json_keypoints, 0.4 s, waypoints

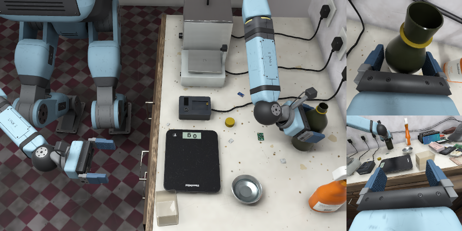R 653 300 839, 5 100 5, 100 -5 0, 94. L 500 901 822, -8 90 -44, 100 9 0, 88. Camera 1095 494 1670, -59 -1 -81, -3 100 0
{"right": {"points": [646.6, 180.2, 833.3, 596.1, 302.9, 839.2, 710.0, 296.8, 839.6]}, "left": {"points": [509.4, 793.8, 874.6, 553.7, 906.1, 822.1, 446.1, 896.7, 822.3]}}

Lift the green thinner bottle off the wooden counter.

{"right": {"points": [646.6, 180.0, 833.4, 596.2, 302.7, 839.3, 710.0, 296.6, 839.8]}, "left": {"points": [509.3, 793.8, 874.6, 550.7, 905.8, 822.1, 449.1, 896.9, 822.3]}}
